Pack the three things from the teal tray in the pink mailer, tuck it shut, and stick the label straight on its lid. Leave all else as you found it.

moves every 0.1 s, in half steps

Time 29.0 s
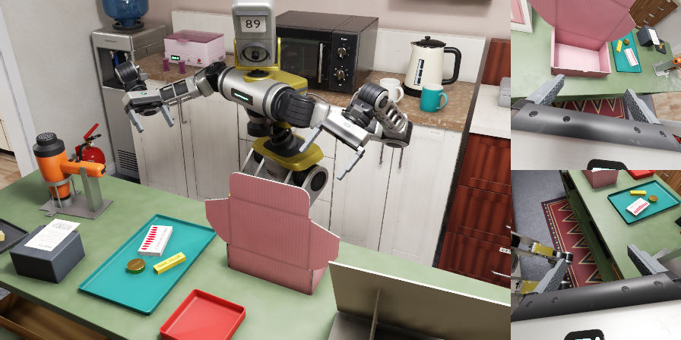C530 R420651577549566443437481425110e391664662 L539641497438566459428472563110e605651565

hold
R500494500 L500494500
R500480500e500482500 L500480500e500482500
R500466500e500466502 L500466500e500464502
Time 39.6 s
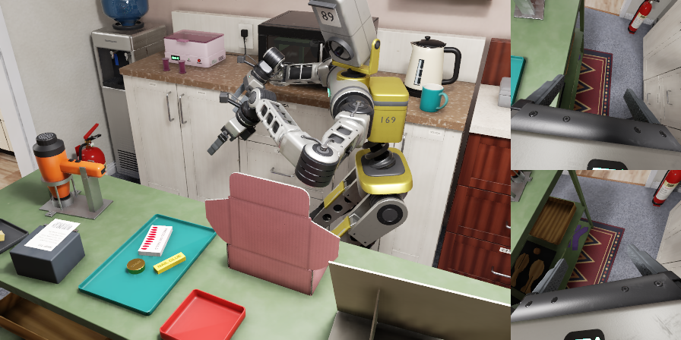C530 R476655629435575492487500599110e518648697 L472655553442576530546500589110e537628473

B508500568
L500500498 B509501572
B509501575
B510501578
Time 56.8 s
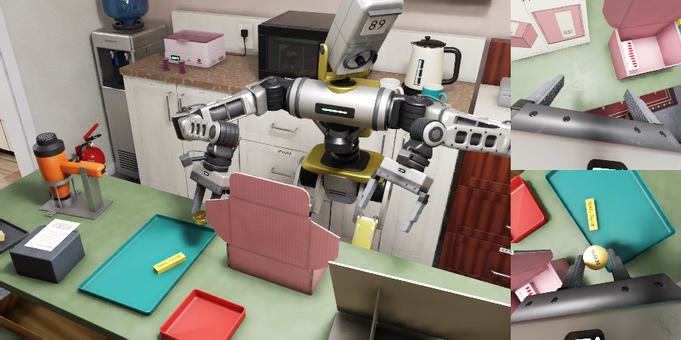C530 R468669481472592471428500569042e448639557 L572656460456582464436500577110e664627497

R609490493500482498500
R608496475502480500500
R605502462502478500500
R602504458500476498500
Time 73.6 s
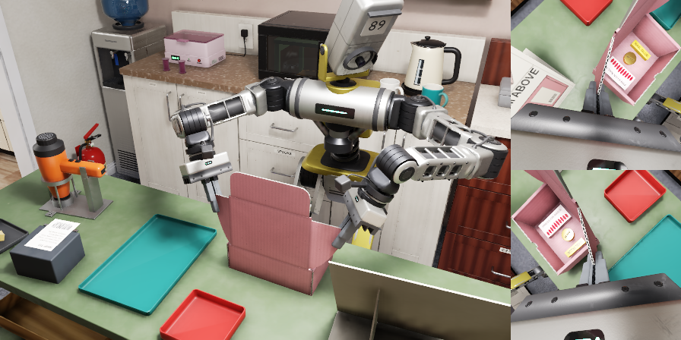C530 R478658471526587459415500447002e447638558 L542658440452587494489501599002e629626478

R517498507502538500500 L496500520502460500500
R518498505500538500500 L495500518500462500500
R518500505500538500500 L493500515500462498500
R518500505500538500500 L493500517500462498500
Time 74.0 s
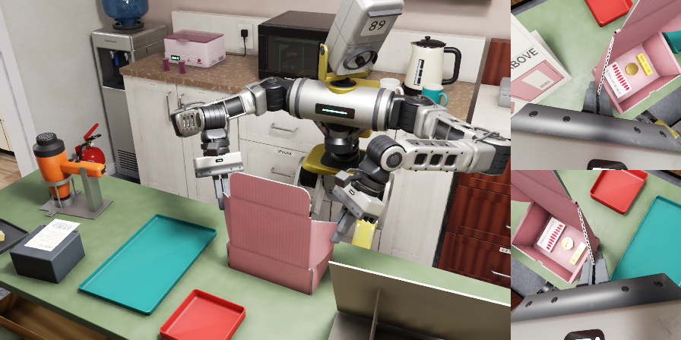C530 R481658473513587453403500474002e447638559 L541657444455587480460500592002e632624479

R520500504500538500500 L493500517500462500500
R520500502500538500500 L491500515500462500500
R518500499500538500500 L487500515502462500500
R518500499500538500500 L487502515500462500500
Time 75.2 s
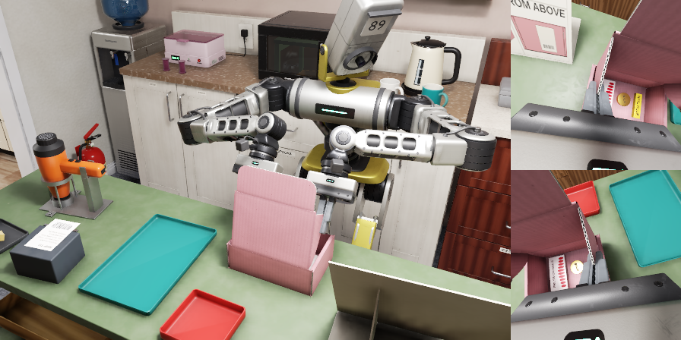C530 R493661475469574440412501547002e454640549 L535661454472573438408499540002e622621477

R507524513467502515500 L505526514467498515500e508520499
R505526510469498518500 L507528511467502515500
R505524510470496518500e491512515 L507526509469504514500
R503518508477496512500e491496511 L506520506475504508500
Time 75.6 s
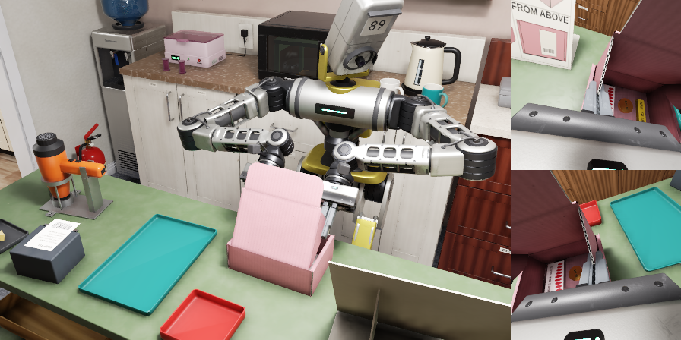C530 R494666477461552424412502547002e452644553 L537666456464552422409498541002e624627477

R502512504485496509500e494488506 L504514504486502505500
R500506502e498492502 L500508502494502502500
Re500502502
hold
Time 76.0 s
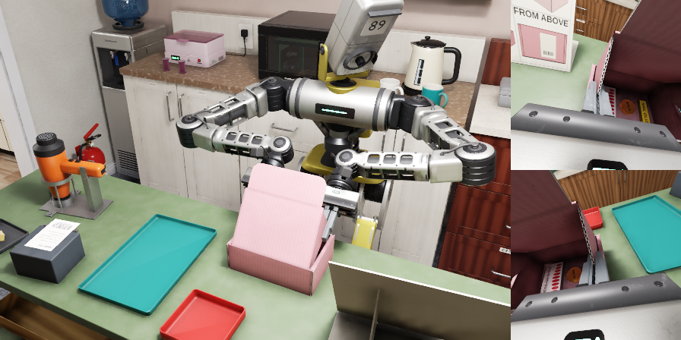C530 R494668478460546420411501545002e451643554 L537668457462545419409499542002e624629477

L500502500500500500500
hold
hold
R502500500500500500540
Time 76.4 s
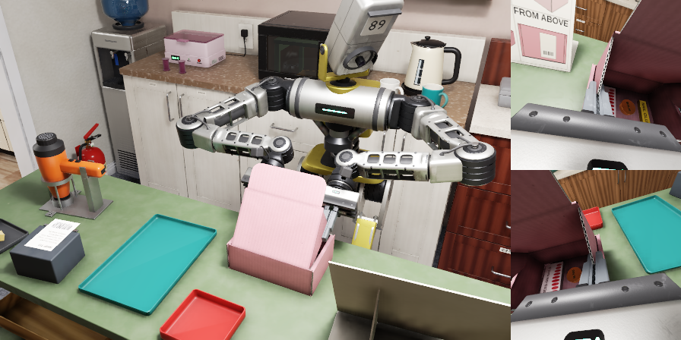C530 R494668478460545420411501545005e451644554 L537668457462545419409499542002e624629477

R502500500500500500540
R500500500500500500540
R498500500500500500539
hold
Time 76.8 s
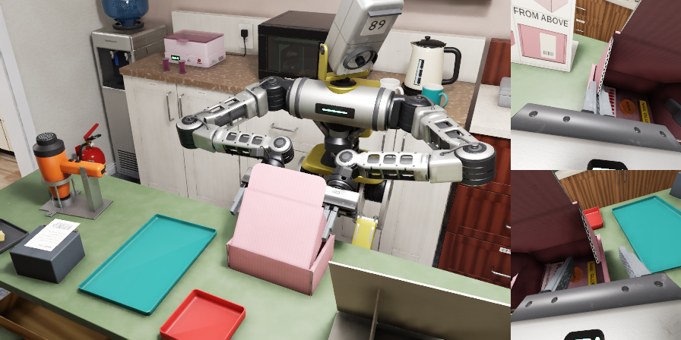C530 R494668478460545420411501545081e451644554 L537668457462545419409499542002e624629477

hold
R500500502
R501498508502496498500
R502494520506492498500
R499488536510484497500
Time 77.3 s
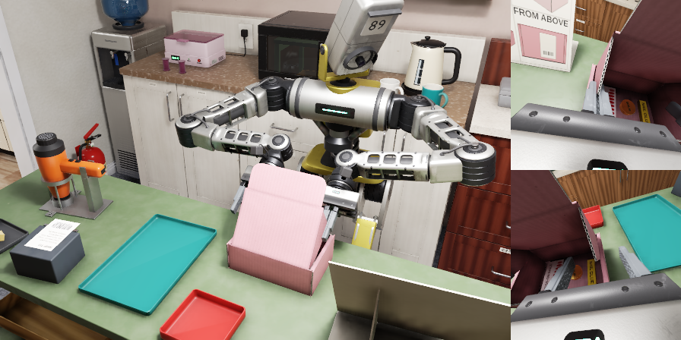C530 R495667480463547420410501543081e450643555 L537668457462545419409499542002e624629477

R492482548514476495500
R472474546517470493500
R455470539519468493500
R447464530519468493500
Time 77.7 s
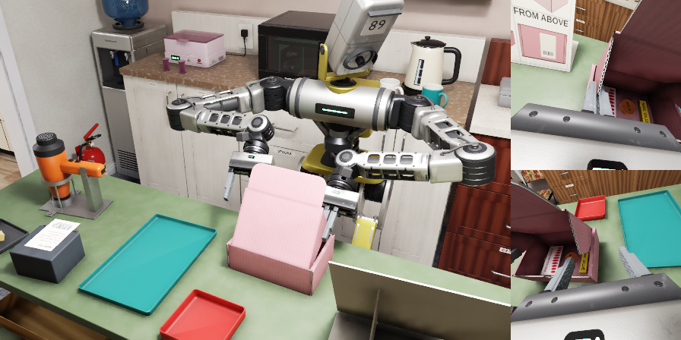C530 R489662490481558421403501523081e440636574 L537668457462545419409499542002e624629477

R446458518519468493500
R454450498519468493500
R466442479519468493500
R475434460519468493500e506466472
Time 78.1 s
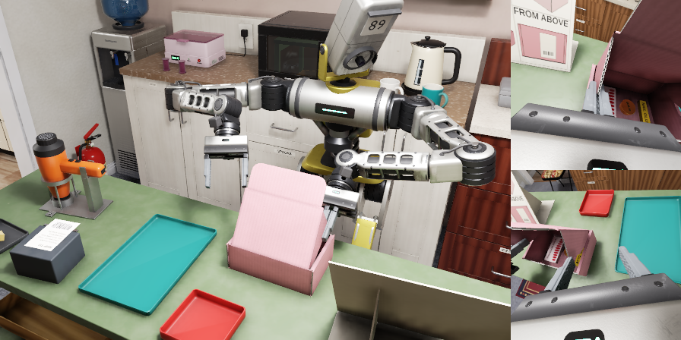C530 R479652490503569427400504500081e437629587 L537668457462545419409499542002e624629477

R484428447519468493500e510464447
R495430441519468493500
R506440444519468493500
R536458447519468493500
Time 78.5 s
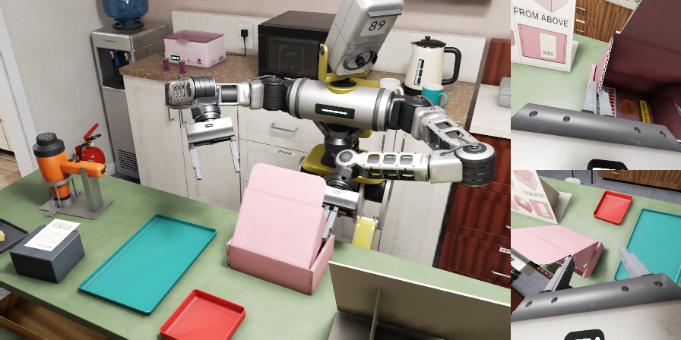C530 R478637478523577441403511477081e441622573 L537668457462545419409499542002e624630477

R564478451518468495500
R577496464516472495500
R578510480514474495500
R568520499512476495500
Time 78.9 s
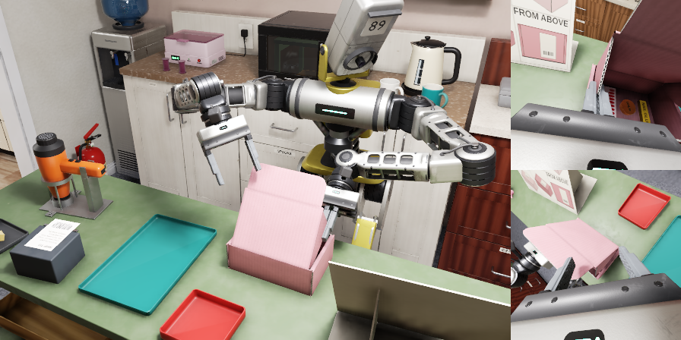C530 R493635470537582458411519458081e450619556 L537668457462545419409499542002e624630477

R557530513514476495500
R543540517514476495500
R535552515514474495500
R524562506514474495500
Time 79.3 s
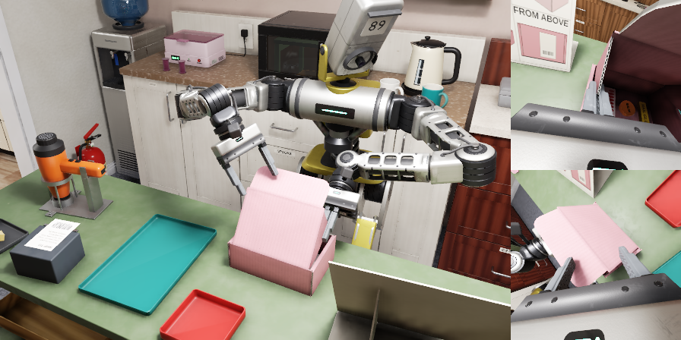C530 R503642473547584474421527445081e453622550 L537668457461544419409498542002e625630477

R512566497514476495500
R501566484512480497500
R494560475510482499500
R492544473508488501500
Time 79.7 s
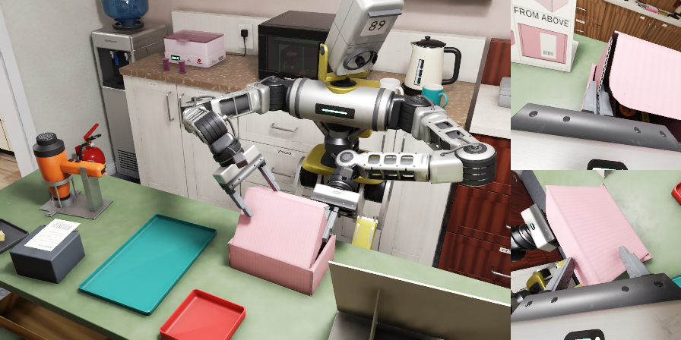C530 R504653471554584491433536435081e458627543 L537668457462545419409498542002e625630477

R494532479506492500500
R497522486
R497514492
hold
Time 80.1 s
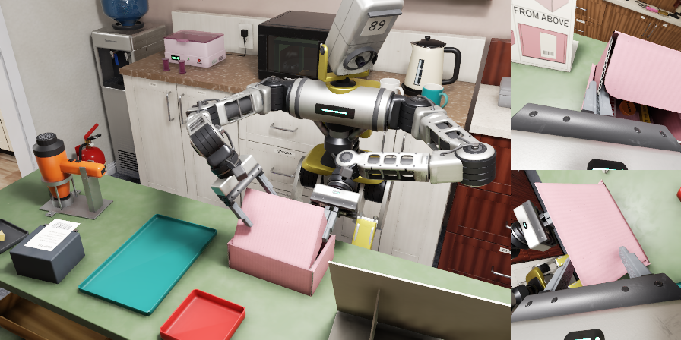C530 R503657469555584496436539433082e462628540 L537668457462545419409498542002e625630477

hold
L498500502500500498534
hold
L500500500
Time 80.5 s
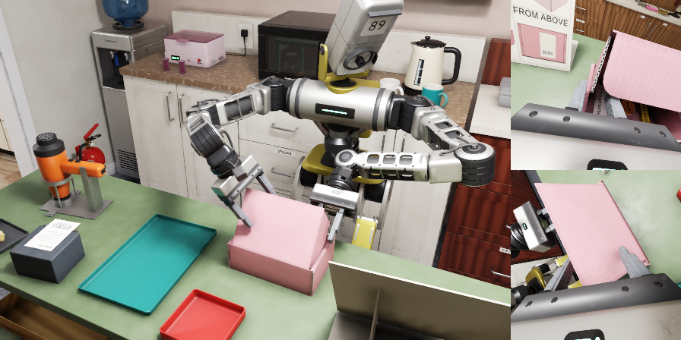C530 R503657469555584496436539433082e462628540 L537668457462545419409499542036e624630477

hold
L504500500502502500500
L507498507502508498500
L515494517502516496500
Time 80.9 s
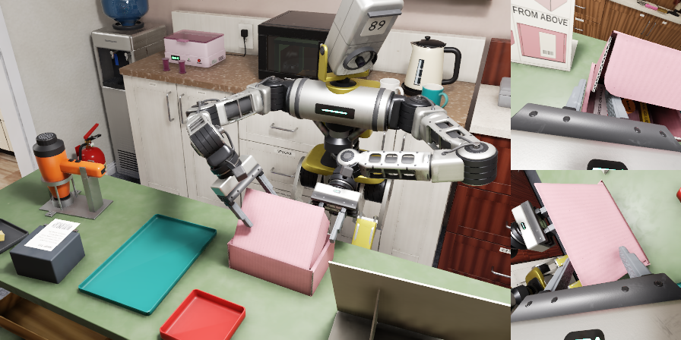C530 R503657469555584496436539433082e462628540 L538668458461546420410499544036e626629477

L524490526506526494500
L532488525508532497500
L537486515508534501500e601482540
R498508498498502504500 L540486503510536503500
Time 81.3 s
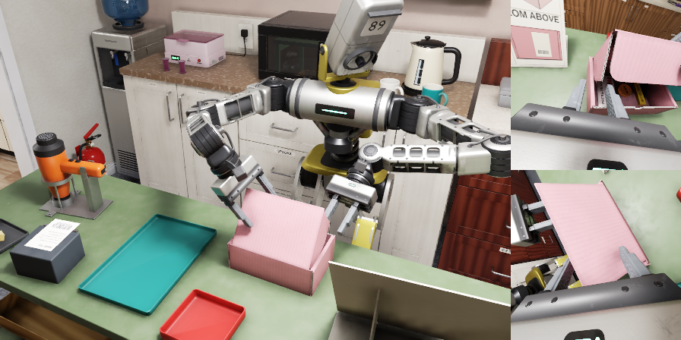C530 R503657469555584496436538433082e462628540 L544665463446550433422498562036e643626483

R498512502491502507500 L543484495512536503500
R500516506485502511500 L541484491515534507500
R501522510477502512500 L535484489519530512500
R501526510473502514500 L525484486523524514500
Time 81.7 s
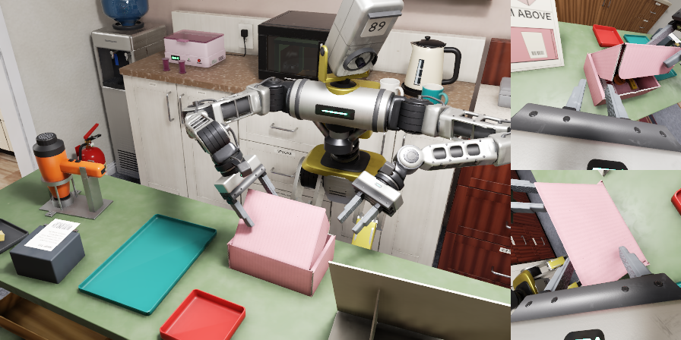C530 R504659470550585487435527430082e457630544 L553662461429554455440487579036e663625496

R501528512475502514500e463506541 L515484485527518516500
R499528510475502514500 L509486485529514516500
R499528510475502514500 L505488484531510516500
R499530510473502516500 L501490484533508517500
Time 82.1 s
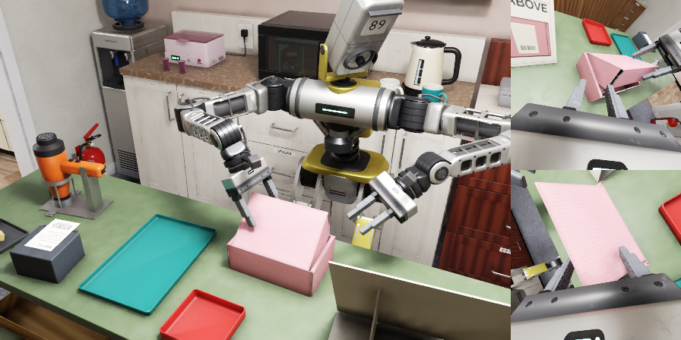C530 R506663472542585469432506426082e451631552 L556659458418551474451463579036e667624500

R499532510473502514500 L497488484533506519500
R497528508477502512500 L497488486533506519500
R498524506483502509500 L497488486535506517500
R498518504492502505500 L497488484535506517500
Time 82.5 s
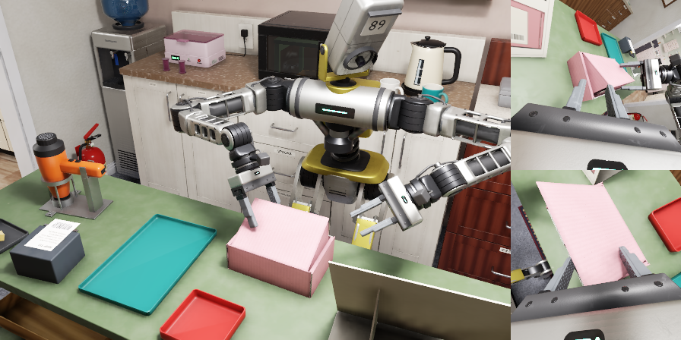C530 R506667474534581453433486427082e447634559 L556656454411545489461439569036e666627498

L497488484533504517500
L497488486529504516500
R496506500502502500500 L497490488523504514500
L499492492517502509500
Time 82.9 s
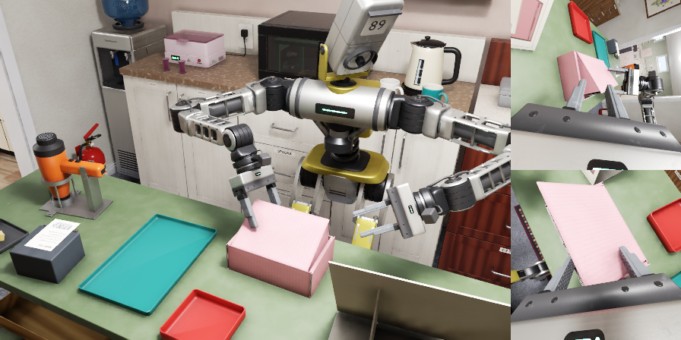C530 R506668474533581451433484428082e447634559 L555653451406535501471422555036e663630496

L498496496510500505500
L500498498504500502500
hold
L500502498
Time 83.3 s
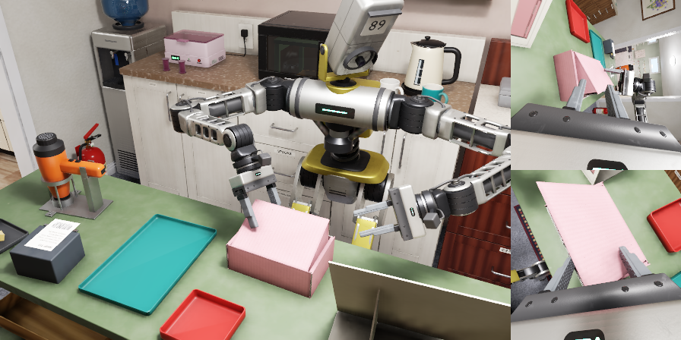C530 R506668474533581451433484428082e447634559 L555653451405532503474418551036e662630495

hold
hold
hold
R505506508510502497526
R513506517517502491500
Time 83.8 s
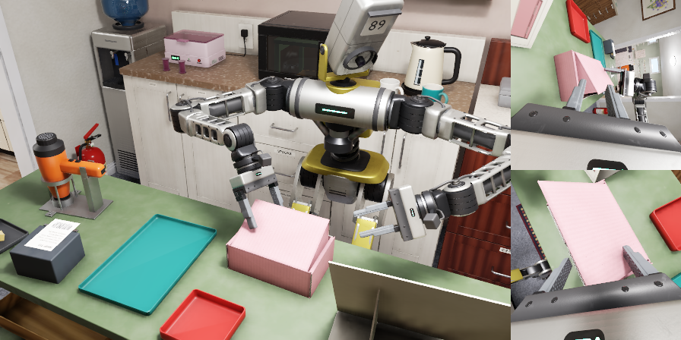C530 R507668476534583455432488427107e447634559 L555653451405533503473418551036e662631495

R511508515517502491500
R503512508515500493500
R502518504515500493500
R502524504519500491500
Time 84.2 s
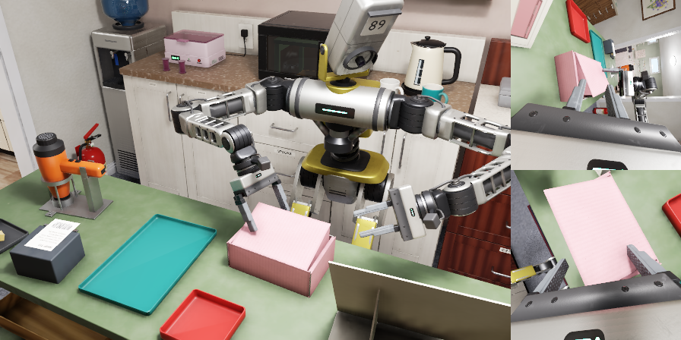C530 R508670477538585463432499427108e448634557 L555653451405533503473418551036e662631495

R500522502517500491500
R500518502513500493500
hold
R500506500
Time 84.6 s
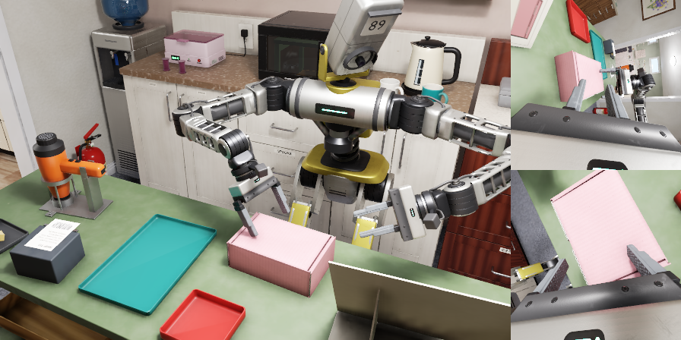C530 R509672477541585468432506427108e449636556 L555653451405533503473418551036e662631495

R500492500
R498476502502502500500
R487454511500510500500
R476442522498520500500
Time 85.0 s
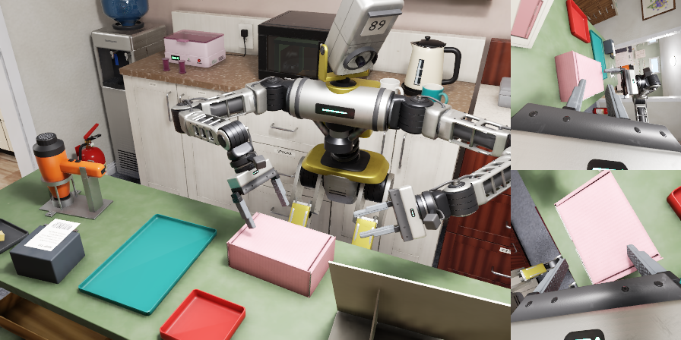C530 R507665479540586467429506430108e448633556 L555653451405533503473418551036e662631495

R465454531494528500500
R457474539494534500500
R452488542494536500500
R454490543494536502500
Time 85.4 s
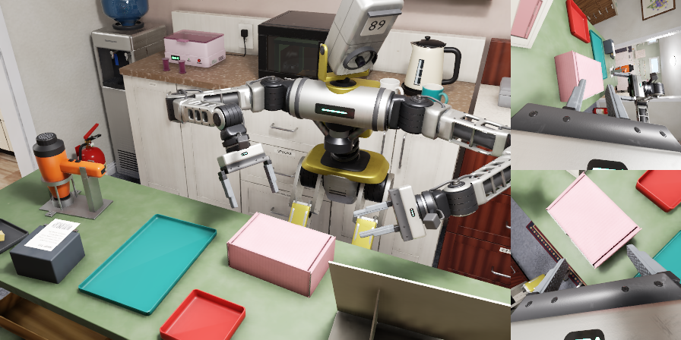C530 R498660487530584454413503450108e442630569 L555653451405533503474418551036e662631495

R454492543494536502500
R452492542494536502500
R452492542494536500500
R454492543494536500500e489492563
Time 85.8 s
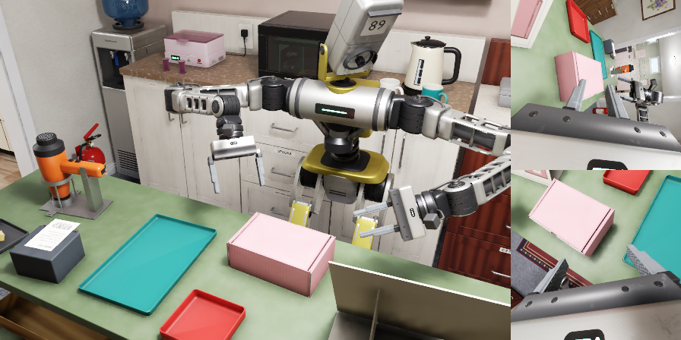C530 R488658497515581444403501475108e438629583 L555653451405533503474418551036e662631495

R456492543494536502500e493488558
R459494539494532502500
R468496530496524500500
R480498519498514500500
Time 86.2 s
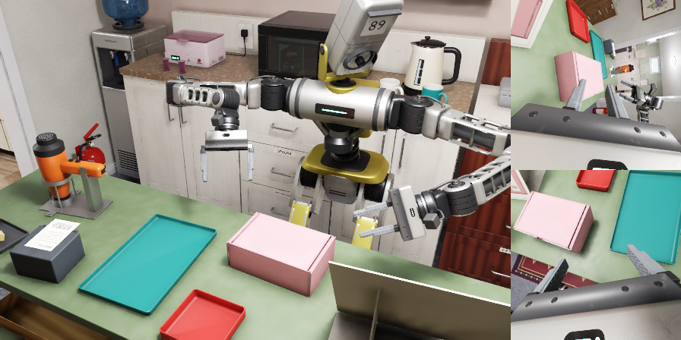C530 R480656504502579438400500497108e437628594 L555653451405533503473418551036e662631495

R491498509500506500500
L500500500
hold
hold
B500500496
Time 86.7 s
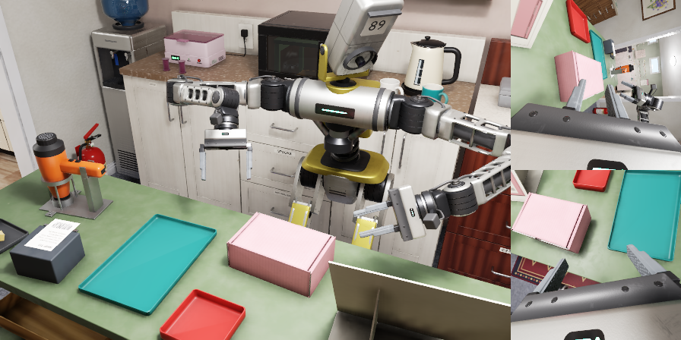C530 R479656505501579438400500498108e437628596 L555653451405533503473418551036e662631495

B500500483
B500500465
R498502502500502500500 L496500502 B500500450
B500500440
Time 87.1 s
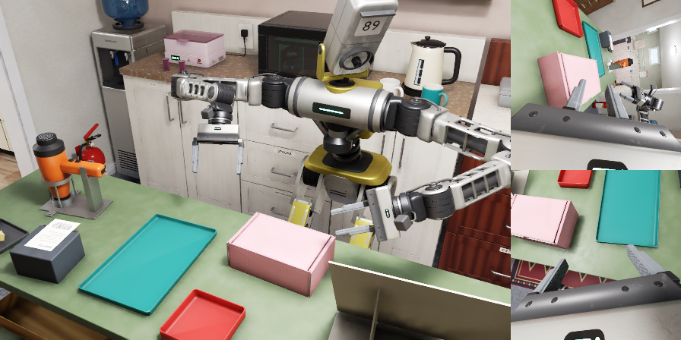C530 R470656516494579439401500510108e438628608 L539653453406533514480418554036e654631487

B500500436
B500500438
R500500500 L500500500 B500500447
B500500460
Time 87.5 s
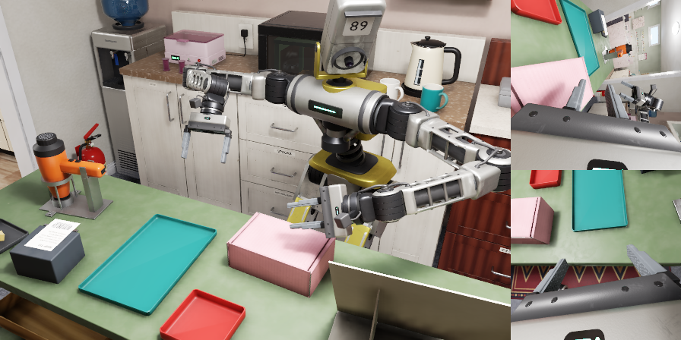C530 R460656534483579441404500527108e445628631 L517653460410533530489418557036e634631473

B500500477
R500500498 L502500498 B500500490
B501500489
R500500498 L502500498 B503500477
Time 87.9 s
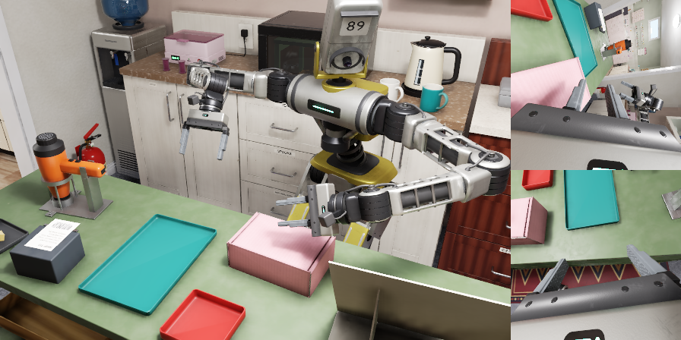C530 R458656538481579442405500532108e447628637 L511653462412532534492418557036e628631469

L498500502 B505500462
R498500502 B506500449
B506499439
B507499432
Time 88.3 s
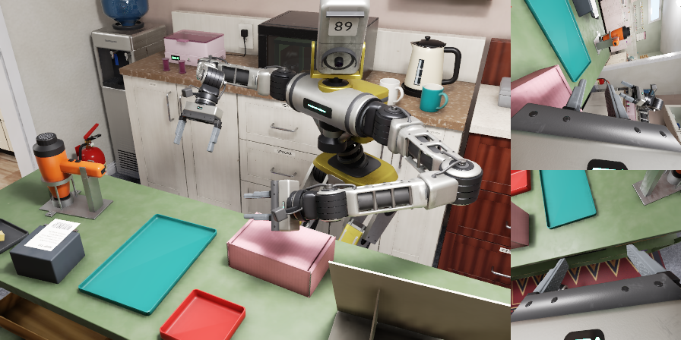C530 R449656555471579446411500546108e454628652 L490653471418533548501418558036e609631460

L498500502 B508500428
R500500500 L498500500 B508500426
B508499426
L500500500500502500500 B508499428
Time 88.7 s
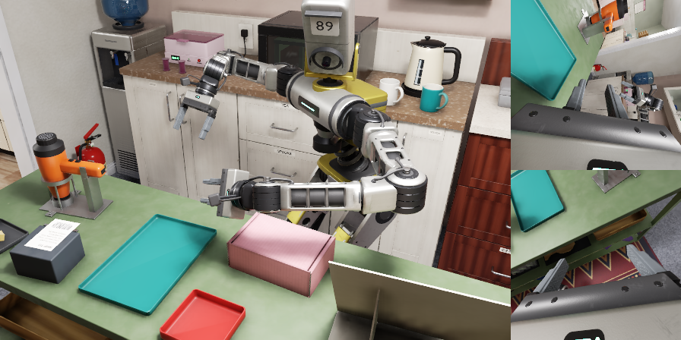C530 R443656579460579453424500565108e469628673 L464653489431533565514418556036e578631451

L500500500 B508500434
B506500443
B505500454
L502500500500498500500 B504500465
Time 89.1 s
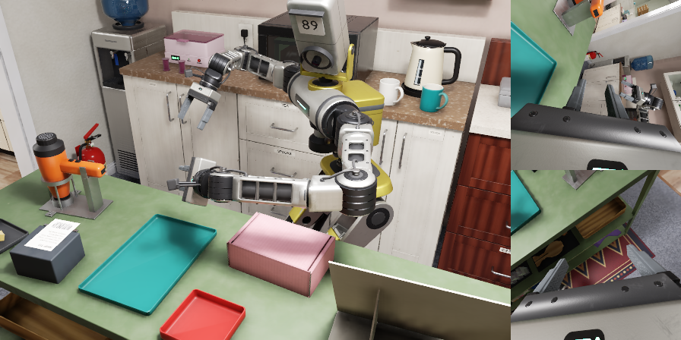C530 R442656598453579460435500576108e484628687 L448653505443533575523418553036e552631450

R500500498 L502500498 B503500478
hold
R500500498 L502498498
hold
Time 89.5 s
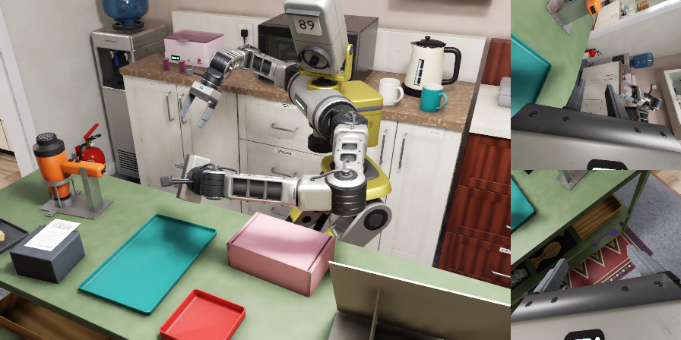C530 R442656600452579461437500578108e487628689 L446653507444533576524418552036e547631450

hold
hold
L490502497500494500500
L476504494500488500500
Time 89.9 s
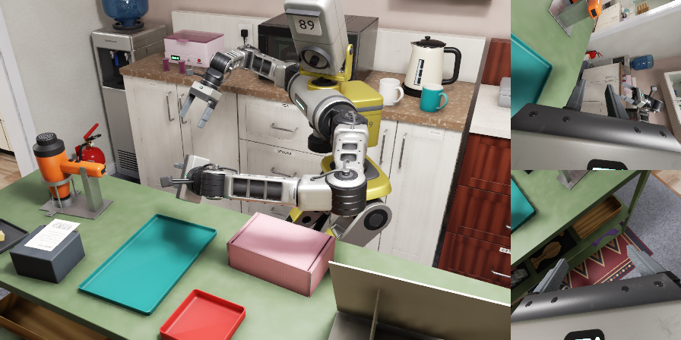C530 R442656600452579461437500578108e487628689 L445653507442533575523418553036e547631450

L459508491500478500500
L443512483500468500500
L435514481500462500500
L431514480500460500500
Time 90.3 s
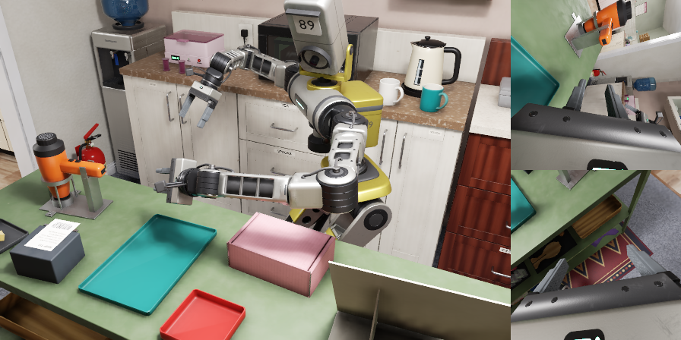C530 R442656600452579461437500578108e487628689 L432656503426533559509418557036e543630451

L433512483500460500500
L437510483500460500500
L443508483500462500500
L447506482500462500500
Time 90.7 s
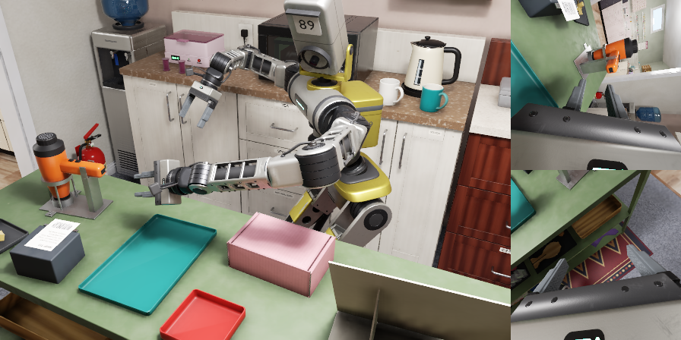C530 R442656600452579462437500578108e487628689 L419658500413533537493418557036e532618455

L449504480500460500500e435404561
L452502478498458500500e437428565
L455504480498458500500e441448563
L457502483498458500500e445466560
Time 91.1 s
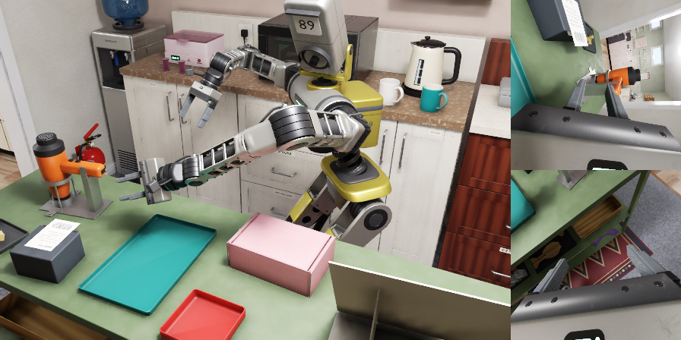C530 R442656600452579462437500578108e487628689 L409658496406532509477418552036e519602468

L459500485500460500500e447480558
L461502487500460498500e450492554
L463500487500460500500e454502548
L467500489500462500500e457514541
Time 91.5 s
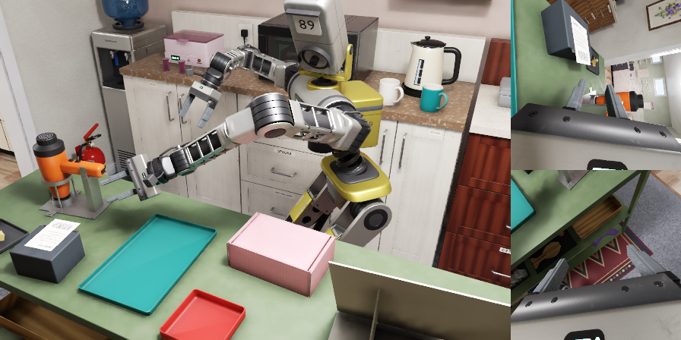C530 R442656600452579461437500578108e487628689 L401658493407532481463418543036e508600479

L473500492500468500500e466522529
L478500494500474498500e474522520
L488500495500484500500e485516511
L494498498500492500500e494512502
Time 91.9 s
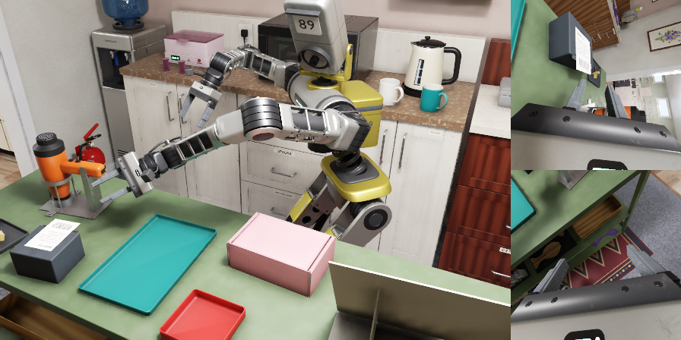C530 R442656600452579461437500578108e487628689 L397658492412532466456418537036e503604484

hold
hold
hold
L496506498504498504500
